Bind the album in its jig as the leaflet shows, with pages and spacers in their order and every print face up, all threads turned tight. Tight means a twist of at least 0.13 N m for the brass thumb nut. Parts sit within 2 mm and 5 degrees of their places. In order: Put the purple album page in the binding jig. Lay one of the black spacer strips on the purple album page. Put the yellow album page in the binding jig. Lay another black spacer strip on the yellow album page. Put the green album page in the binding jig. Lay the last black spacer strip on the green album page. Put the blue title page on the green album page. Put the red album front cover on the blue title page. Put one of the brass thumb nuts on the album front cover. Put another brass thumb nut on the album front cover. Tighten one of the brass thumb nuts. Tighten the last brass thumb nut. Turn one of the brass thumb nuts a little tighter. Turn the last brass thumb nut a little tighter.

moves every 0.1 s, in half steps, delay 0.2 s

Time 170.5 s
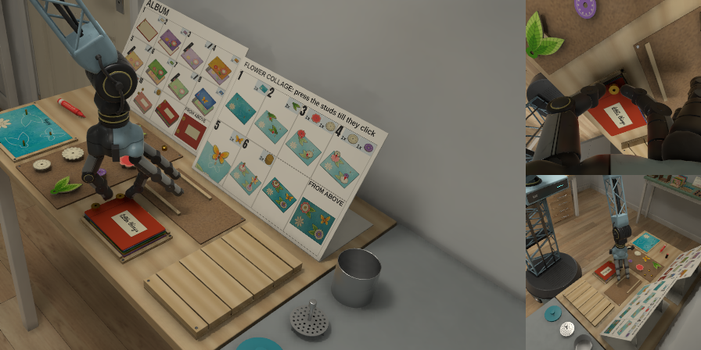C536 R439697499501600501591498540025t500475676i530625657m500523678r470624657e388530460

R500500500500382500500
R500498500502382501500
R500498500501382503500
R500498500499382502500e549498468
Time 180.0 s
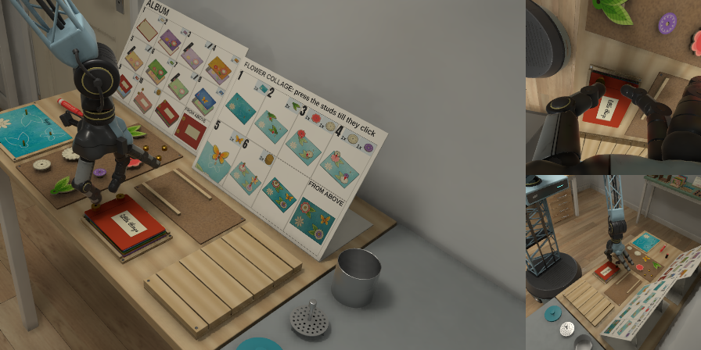C536 R432692492500600502538498592025t500474676i530623658m500523678r470625657e376525462

R489500488500390500500
R489500488502388501500
R490498491502386501500
R490498491502384501500e546486469
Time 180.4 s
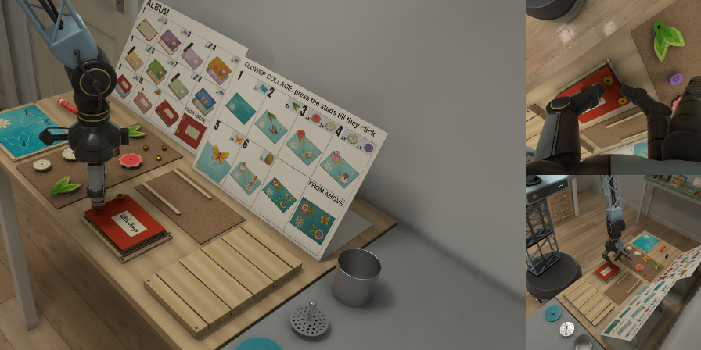C536 R430692490499600501463499593025t500474676i530623658m500523678r470625657e386521456

R492500491500382500500
R494502492500382500500
R497500495502382501500
R497500497502382501500
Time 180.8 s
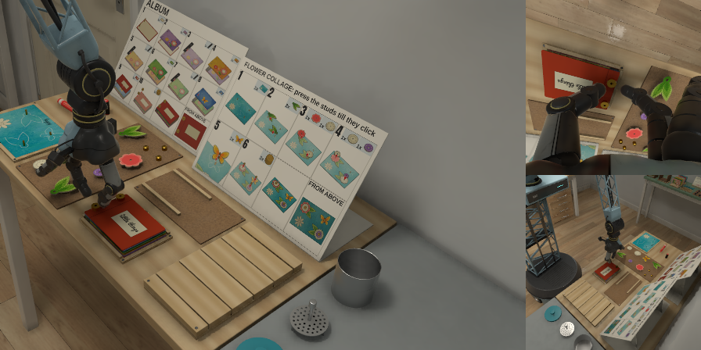C536 R428692488499600500406499535025t500474676i530623658m500523678r470625657e395518450

R499506497502382501500e542504474
R500512500500382500500
R503520499500382500500
R503522499502388501500
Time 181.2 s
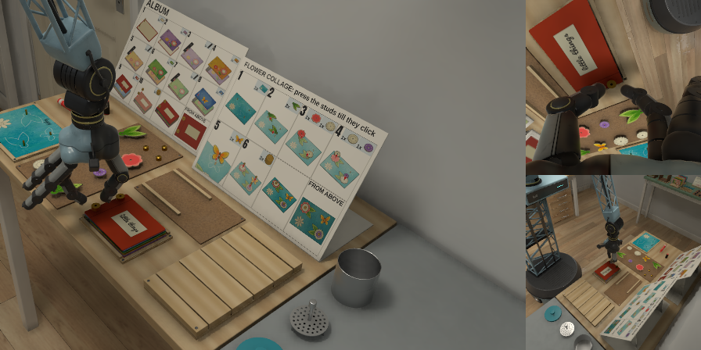C536 R428693488499600499412499453025t500474676i530623658m500523678r470625657e404519445

R501520498502410501500e551522475
R500512500502436501500e544516475
R500506500500460500500e535512478
R501502498500476500500
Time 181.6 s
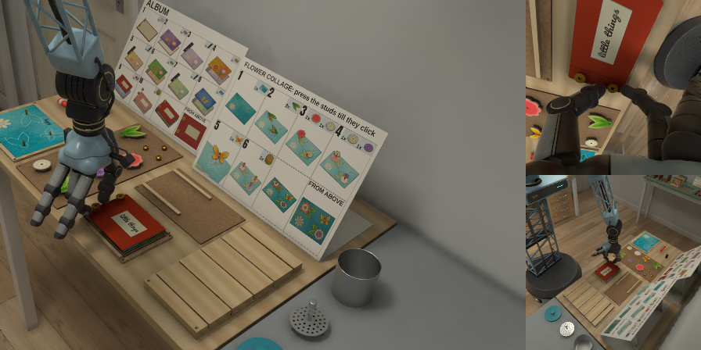C536 R428697488499600499459499409025t500474676i530623658m500523678r470625657e414523440

hold
hold
R498500499500500500500
R500500500
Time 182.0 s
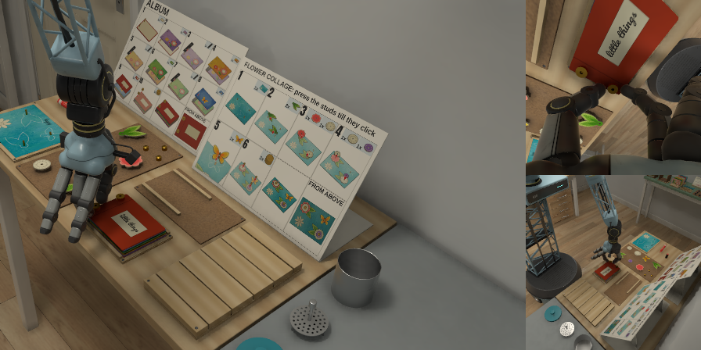C536 R428697488499600499470499405025t500474676i530623658m500523678r470625657e417524438

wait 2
Rt500503500m500496500
Rt500505500m500494500
Rt500505500
Rt500505500m500496500
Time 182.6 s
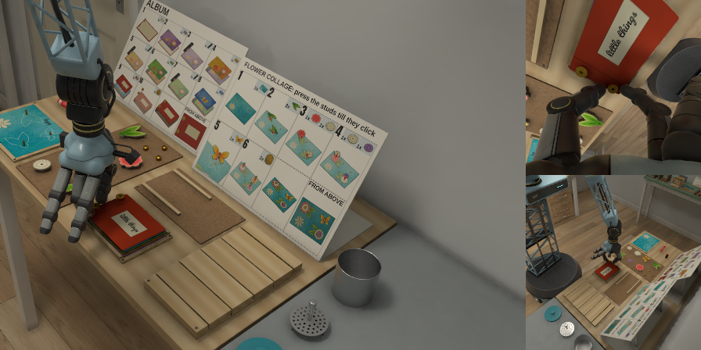C536 R428697488499600499470499405021t500476676i530623658m500520678r470625657e417524438

Rt500502499i500501499m500495498r500499501
Rt500505498i500498502m500490496r500496503
Rt500509497i500494505m500485494r500492507
Ri500491507
R500500500500510500500t500509497i500490507m500486495r500492506e508502494
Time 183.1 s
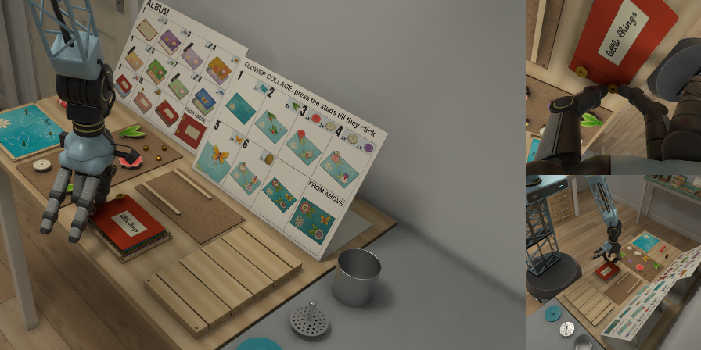C536 R428697488499600499470499405014t500479676i530621661m500516678r470621660e417524438

R500500500500530500500t500509497i500493505r500492506e511502491
R500500500500550500500r500492506e511502491
R500500500500564500500i500501499r500492505
R500500500500572500500
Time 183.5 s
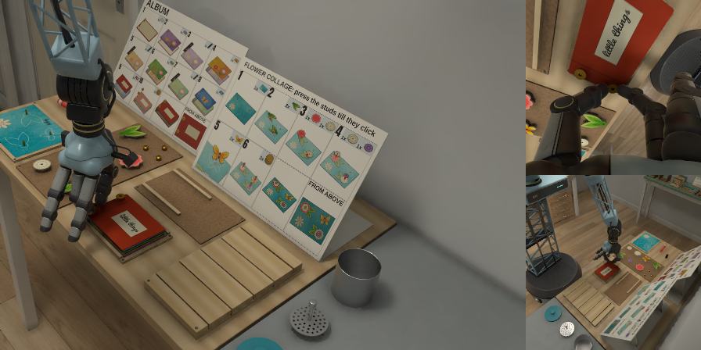C536 R428697488499600499453499412013t500480676i530606671m500516678r470612667e418524437

R498500499500580500500
R498500499498598499500i500504498r500494503
R498500499498612499500r500493504
R500500500498618499500
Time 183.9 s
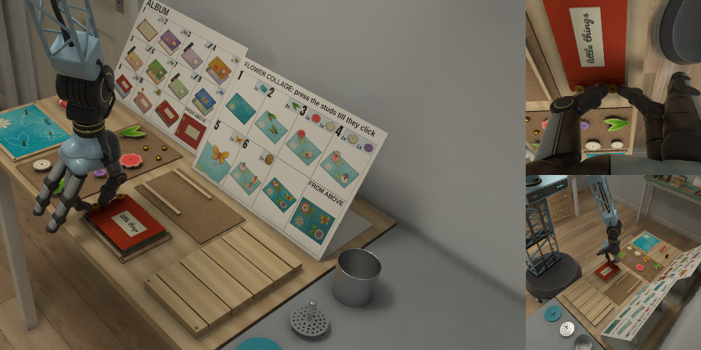C536 R428697488499600500412499452013t500480676i530604673m500516678r470605671e413523440

R500500500500618500500m500487495r500494503
R498502499500618500500i500499500m500488495r500497501
R498502499500620500500e451498532
R497500501497620501500t500508497i500497501m500489496r500498501
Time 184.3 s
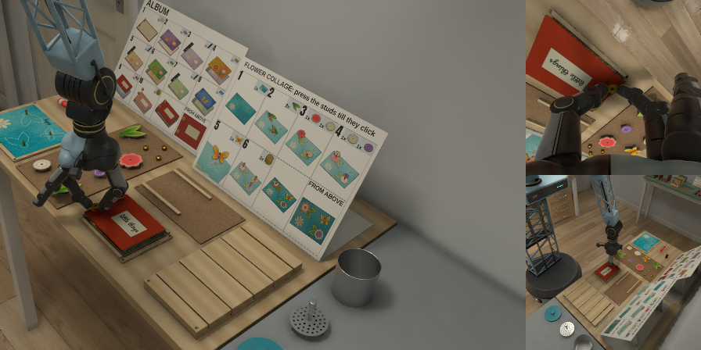C536 R428697488499600501406498533013t500479676i530607671m500516678r470597675e406522446

R497500501497618501500i500495503r500498501
R497500501498618499500i500494503m500488496
R496502501500618500500t500509497i500494503
R496502501500618500500e445508532
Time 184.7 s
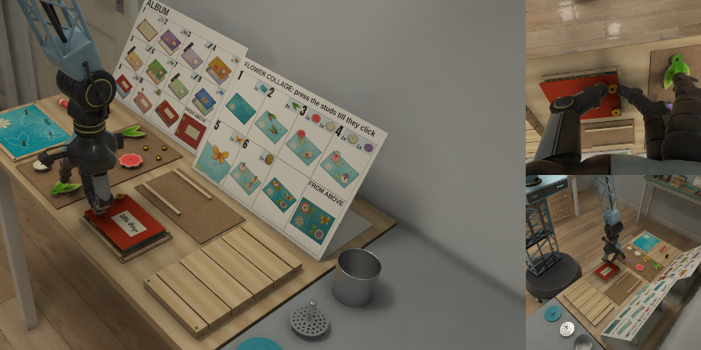C536 R429697488499600501463499593013t500479676i530602673m500516678r470596676e396522452

R497502501499618502500i500496502m500489496r500499500
R497502501497620501500
R496502501498618499500t500507497i500497501m500490496
R496502501498612499500m500491496
